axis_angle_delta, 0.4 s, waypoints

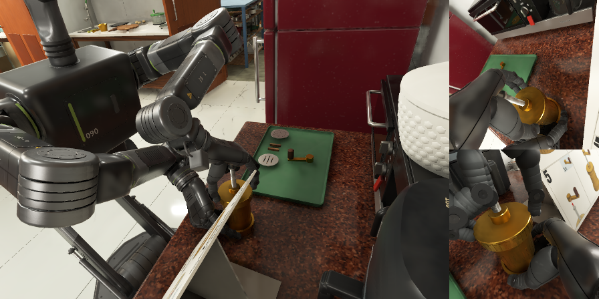R 489 -8 16, 66 37 -65, 48 -88 0, 47, tips 16 4 125, 15 86 125, 6 45 62, -10 43 56, -22 42 51. L 491 -4 111, -1 0 -100, -54 -84 0, 67, tips 16 -7 124, 24 -89 125, 6 -89 125, -10 -40 62, -21 -40 56. Base. Camera 736 -359 513, -48 67 -57, 85 52 -10

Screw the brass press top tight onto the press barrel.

right position: 0.0 0.0 0.0; rotation: -1.00 -0.01 -0.07 0.2; gripper: 3.2; thumb: 0.0 1.7 -0.1; index: 0.0 -1.5 -0.1; middle: 0.0 0.0 0.0; ring: 0.0 0.0 0.0; little: 0.1 -0.1 0.1
left position: 0.0 0.1 -0.1; rotation: 0.00 0.00 -1.00 50.8; gripper: 5.2; thumb: -0.1 -1.7 -0.1; index: -0.1 1.1 0.0; middle: 0.0 1.0 -0.1; ring: 0.0 -0.1 -0.4; little: 0.0 0.0 -0.3
base: 0.0 0.0 0.0
